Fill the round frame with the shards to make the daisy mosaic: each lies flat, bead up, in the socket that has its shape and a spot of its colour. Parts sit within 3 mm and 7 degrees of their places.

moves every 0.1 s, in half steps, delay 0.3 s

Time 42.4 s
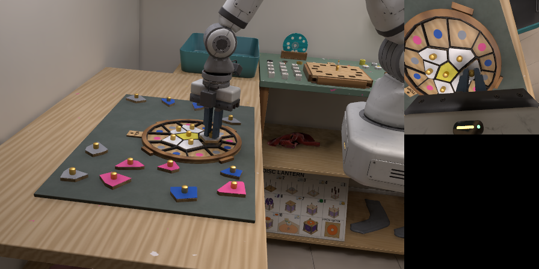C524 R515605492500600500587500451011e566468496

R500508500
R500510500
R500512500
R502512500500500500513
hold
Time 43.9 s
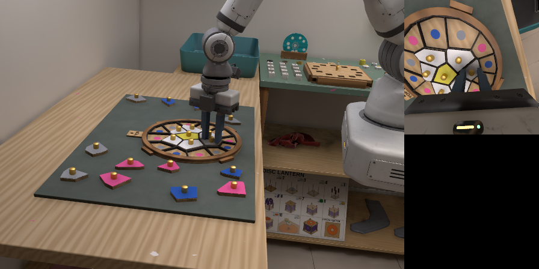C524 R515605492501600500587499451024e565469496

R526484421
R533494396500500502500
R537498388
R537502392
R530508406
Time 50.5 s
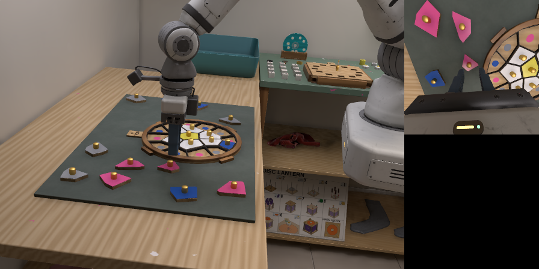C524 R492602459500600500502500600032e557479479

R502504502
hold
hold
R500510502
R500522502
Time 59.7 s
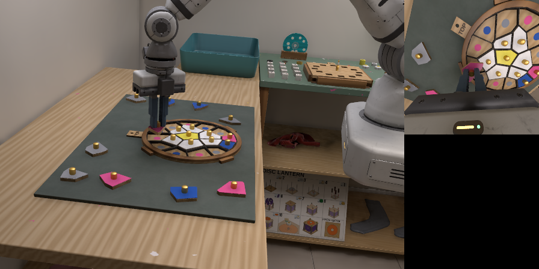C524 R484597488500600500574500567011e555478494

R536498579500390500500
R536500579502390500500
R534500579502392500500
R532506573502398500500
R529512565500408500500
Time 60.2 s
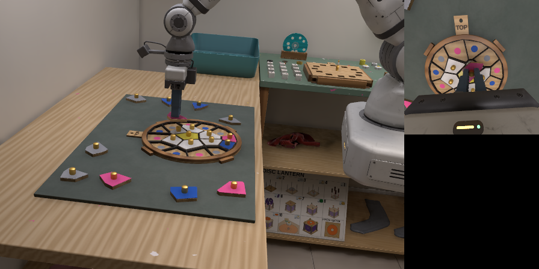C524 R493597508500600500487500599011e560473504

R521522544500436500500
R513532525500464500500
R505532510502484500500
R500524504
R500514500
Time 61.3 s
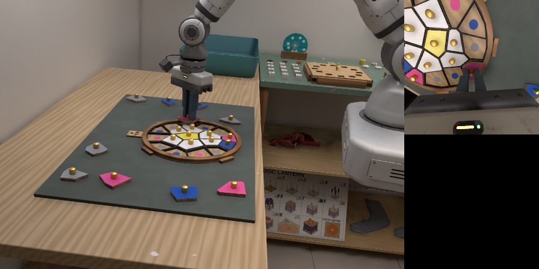C524 R500605522500600500427500568011e559475512

R500514500500500500513
R500510500
hold
hold
R500496500
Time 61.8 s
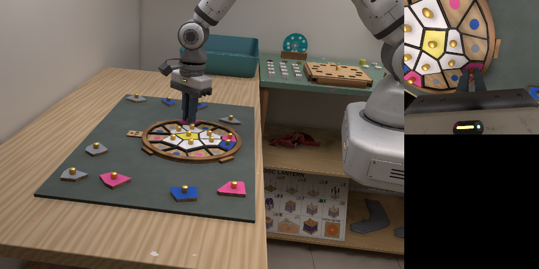C524 R500608522500600500427500568015e557476512

R500486500
R502476502
R511464505
R527460511500500500508
R561468528500498500500
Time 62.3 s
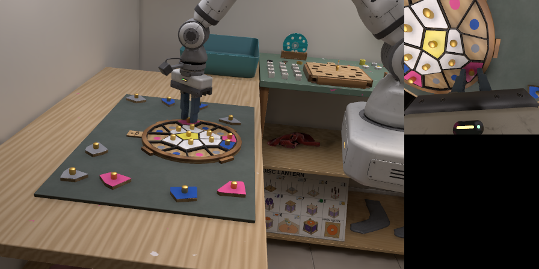C524 R500605522500600500427500568024e558475512

R597482546500496500500
R614496556500496500500
R612506553500496500500
R582516536
R546520521500498500500
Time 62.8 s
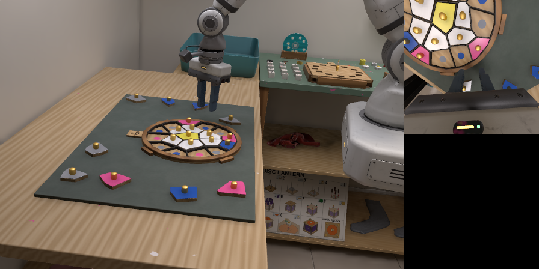C524 R517599530500600500426500567032e571466515

R517520508
R504516504
R502510500
hold
hold
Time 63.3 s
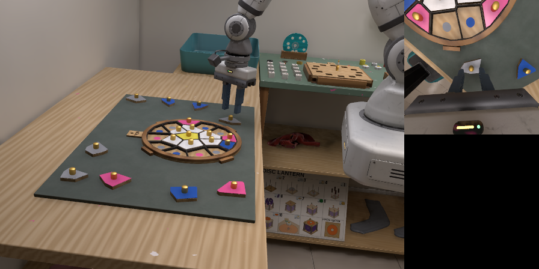C524 R529603536500600500425500566032e574465519

hold
R500510500
R500520500
R500524500
R500520500500500500468
hold
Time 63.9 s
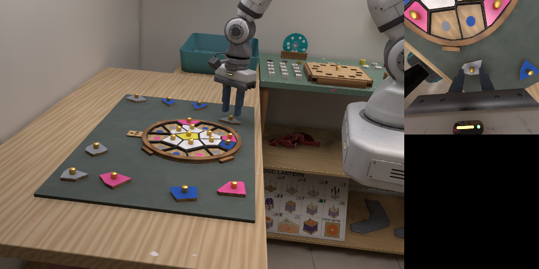C524 R529606536500600500425500566032e572466520

R500504500
hold
hold
hold
R500498500
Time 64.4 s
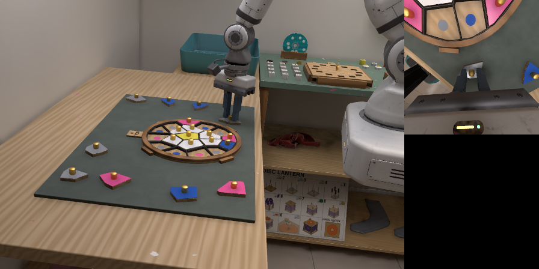C524 R529609536500600500425500566013e570468521

R500484500
R500466500500502500500
R498450496500508500500
R491444489500520500500
R477458472500546500500
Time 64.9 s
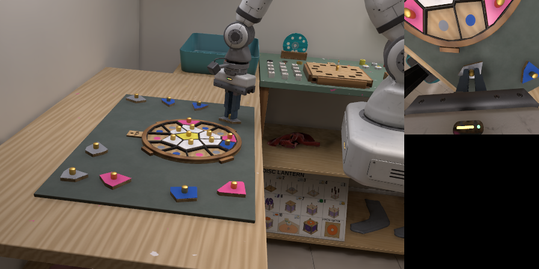C524 R529606536500600500425500566011e572466520

R463476456500574500500
R452492443500594500500
R447498437498606500500
R445500435498610500500
R445500435498612500500
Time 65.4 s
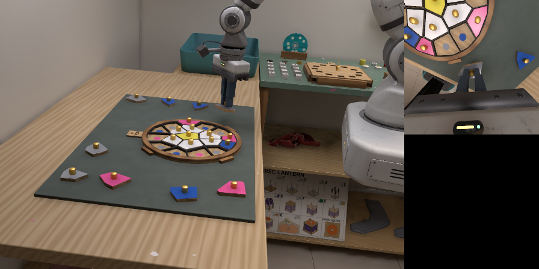C524 R523597529500600501455499590011e576462515

R445500435498612500500
R447500435500612502500
R447500435500612502500
R445498435500612500500
R445500437498612500500
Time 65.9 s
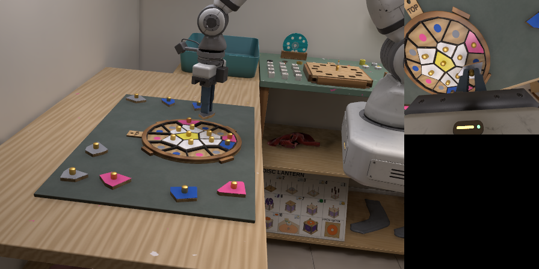C524 R508597511500600500557500582011e567467506

R445500437498610502500
R447500435500610502500
R447500435500610502500
R450504441498604500500
R456512448498592500500
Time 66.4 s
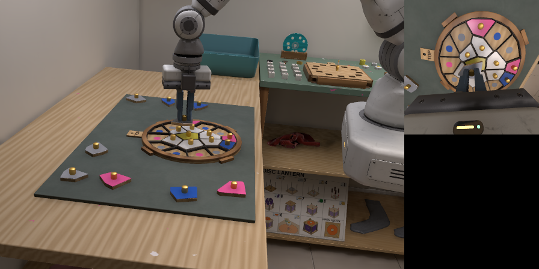C524 R494597495500600500600500500011e560473497

R470522463500564500500
R484532480500538502500
R493532493500516502500
R498524498
R500514500
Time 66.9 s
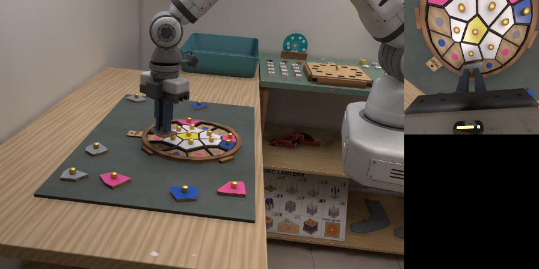C524 R485601483500600500578500437011e553480491

hold
hold
hold
R502500500500500498500
R502504500
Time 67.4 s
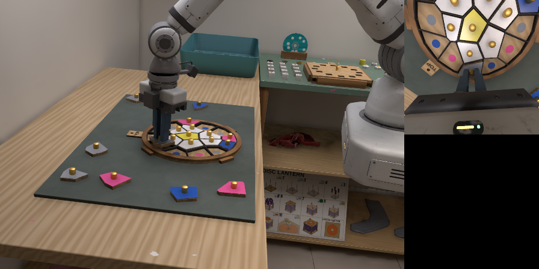C524 R484605483500600500576500436011e551482491

R502508500498500498500
R500512500
R500512500
R500512500500500500513
hold
hold
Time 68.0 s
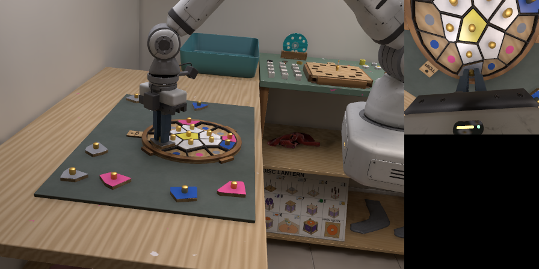C524 R485607483501600499576499436011e550483491

hold
R500498500
R500488500
R500474500
R492462499
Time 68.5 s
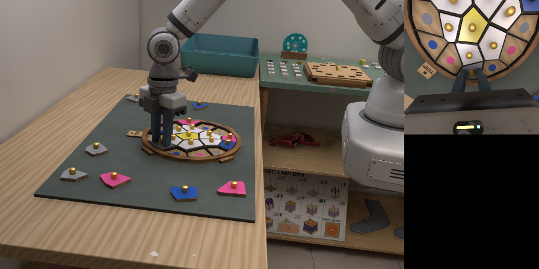C524 R485608483501600499576499436024e550484491

R479458494500500500508
R446468487
R420482480
R395496475502500500500
R386500472
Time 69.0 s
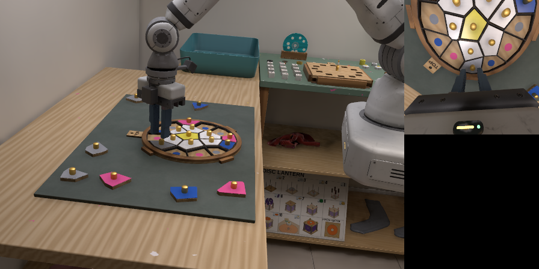C524 R482600482501600499576499436026e551482491

R389504473500500502500
R403508476
R432516483
R461522488500500502500
R483520496
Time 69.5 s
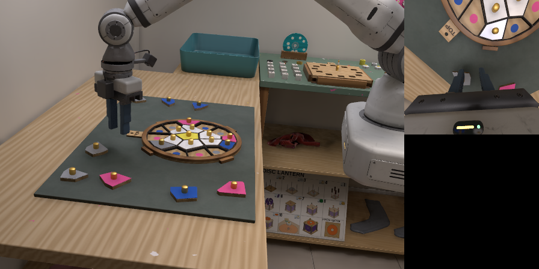C524 R455599476501600500577499436032e537504488

R496516498
hold
R502504500
hold
hold
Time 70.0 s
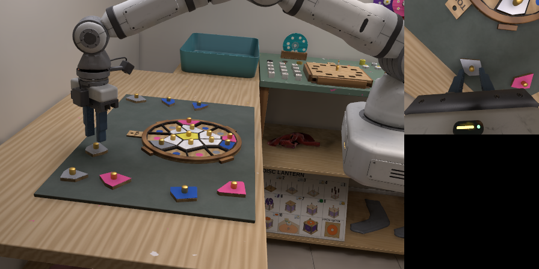C524 R448604474500600500576500436032e534512487

R500510500
R500522500
R500526500
R500520500500500500468
hold
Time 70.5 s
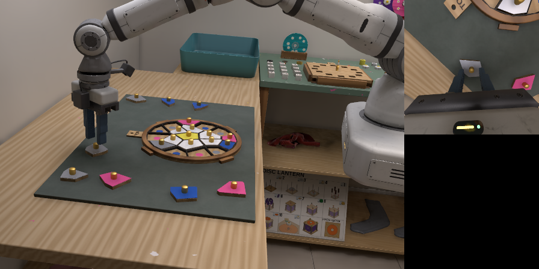C524 R448606474500600500577500436032e533513487

R500504500
R500500500
hold
hold
R500496500
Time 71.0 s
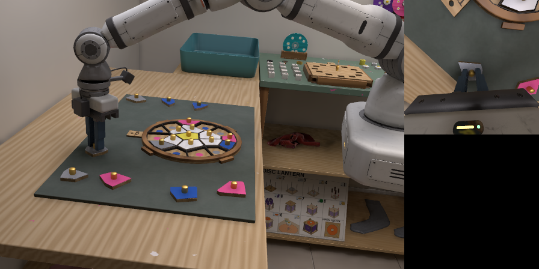C524 R448609474500600500577500436012e533515487

R500482500
R502466500
R504448504500494500500
R511442509500482500500
R522456522500456500500
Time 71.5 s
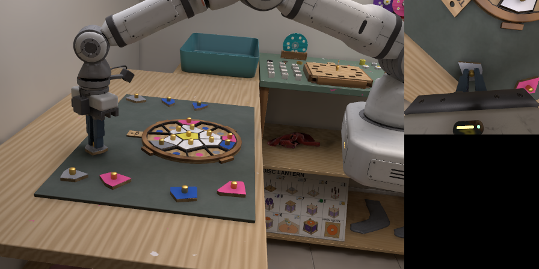C524 R448606474500600500577500436011e533513487

R536476534500430500500
R543490546500410500500
R547496549500400500500
R550500551502396498500
R551500549502394498500
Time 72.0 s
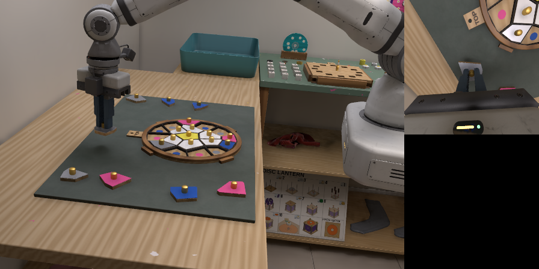C524 R454597481500600500597500475011e539500490

R552498551500394500500
R552498551500394500500
R552498551500396500500
R549500549502396498500
R550500551502396498500
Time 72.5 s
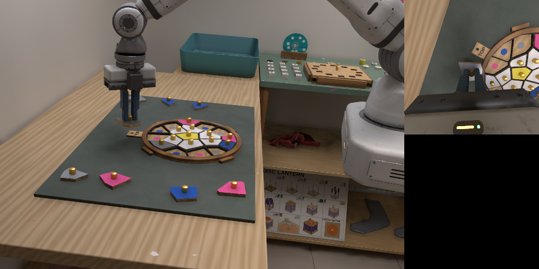C524 R467597494499600500578501562011e546488497

R550500551500394500500
R552498551500394500500
R549500549500396500500
R547504545502402500500
R540512540502414498500
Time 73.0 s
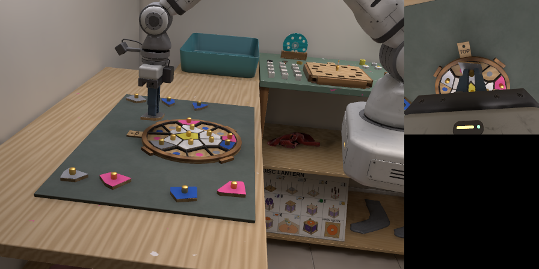C524 R480597506500600499498501600011e553480503

R529524529502440498500
R516532516500464500500
R507532505
R502524502
R500514500
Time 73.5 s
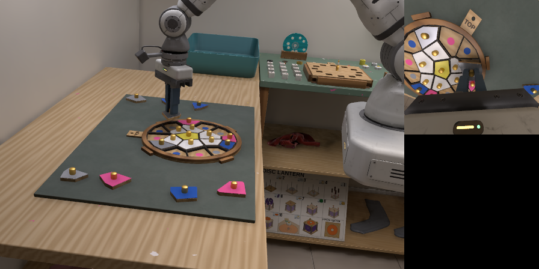C524 R488601515500600500439500579011e555478508

R500504500500500500500
hold
hold
hold
R500506498
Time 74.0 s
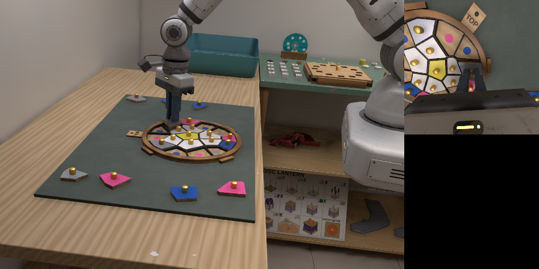C524 R489605515500600500437500578011e554479508

R500512498
R500516500500500498500
R500514500500500498513
R502510500
hold
hold
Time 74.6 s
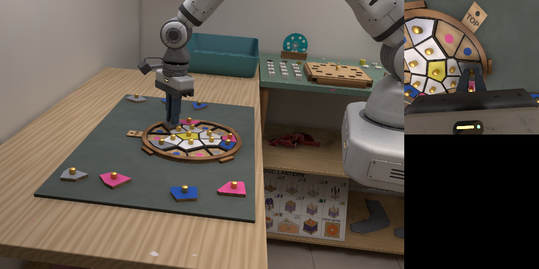C524 R489607515501600500437501578011e552481508

R500496500
R500486500
R500474502
R503464510
R508460521500500500508
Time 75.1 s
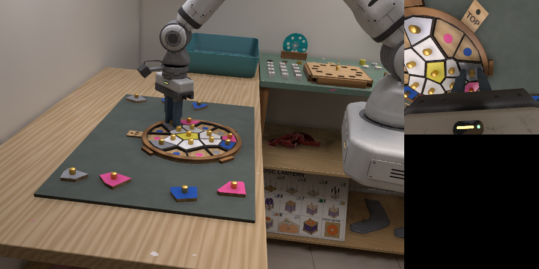C524 R489608515501600500437501578024e552481508

R517468550
R528482579
R537494603
R540498610
R542498614
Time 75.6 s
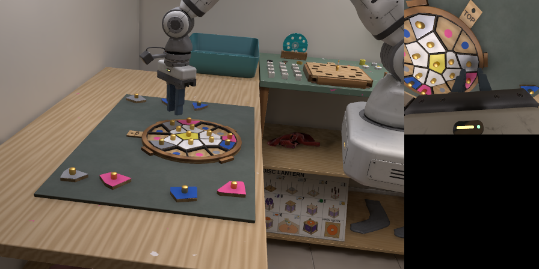C524 R491599522501600500437501578030e558476513

R540500614
R537502609502500502500
R534508595
R525514566
R514520537
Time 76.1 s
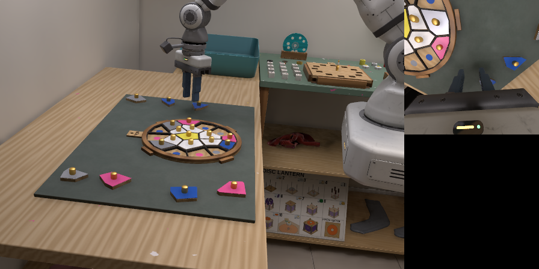C524 R501599550500600499437501578032e563475527

R503522514
R500516504
R500508500
hold
hold
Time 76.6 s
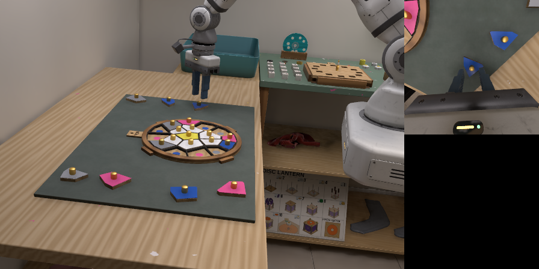C524 R506603562500600500437500578032e563478533

hold
R502510500
R502522500
R500526500
R498520500500500500468
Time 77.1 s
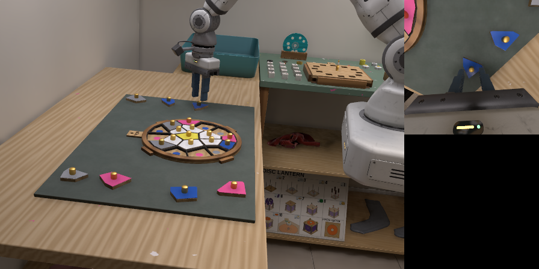C524 R506604562500600500437500578032e563478533

R500510500
hold
hold
hold
hold
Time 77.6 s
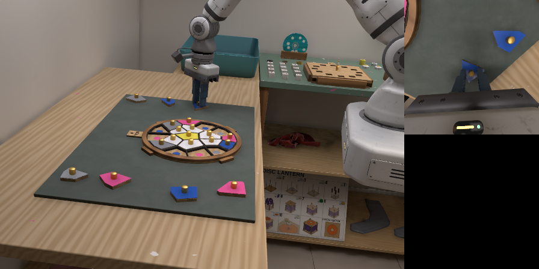C524 R506609562500600500437500578015e561480534

R500496500
R500484500
R500466498
R497450494500508500500
R495442486500520500500
R485456467500548500500
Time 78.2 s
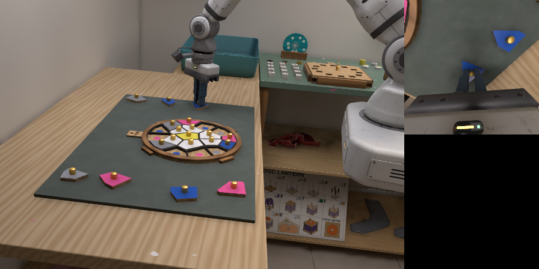C524 R506607562500600500437500578011e562479533

R476476446500576500500
R469492431500598500500
R466498425498610500500
R466500423498614500500
R466500423498614500500
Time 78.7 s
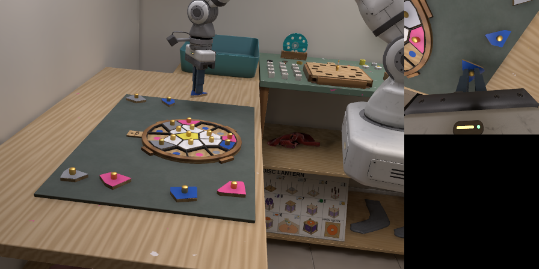C524 R502597554500600501472499596011e564474526

R466500423500616500500
R466500423500616502500
R466500423500616502500
R466500423500614502500
R466500423498614500500
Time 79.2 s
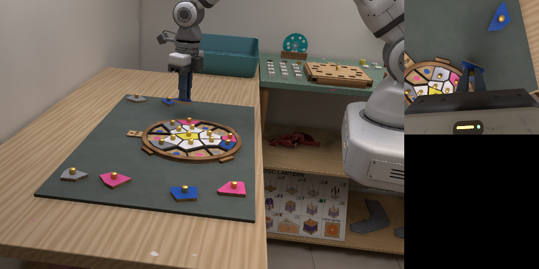C524 R493597535501600500566499575011e559475517

R466500423498614500500
R468504429498608500500
R472510439500594502500
R482524458500566500500
R489532475500538500500
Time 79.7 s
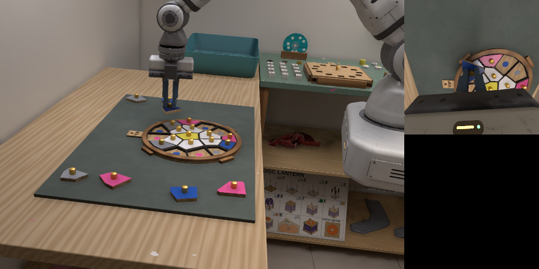C524 R484597515500600500599500485011e554478507

R497532490500518500500
R498524496500506502500
hold
hold
R500500502
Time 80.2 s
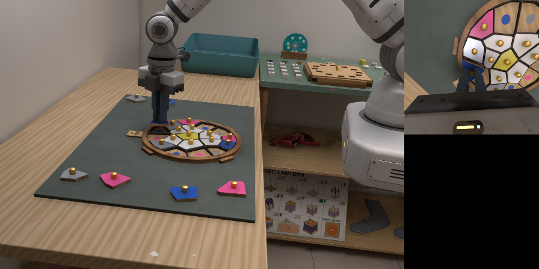C524 R481603507500600500584500446011e550483504

hold
hold
hold
R502500498500500498500
R500504498
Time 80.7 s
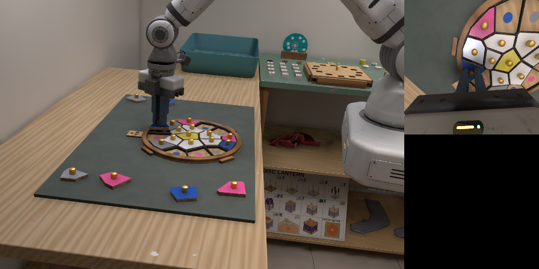C524 R481605508500600500584500446011e550483504

R500508498498500498500
R500512500
R502512500
R500512500500500500513
hold
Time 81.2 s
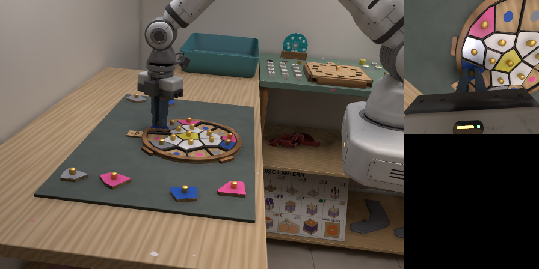C524 R481606507501600499584499446011e549484504

R500502500
hold
R502498500
R500488500
R500474502
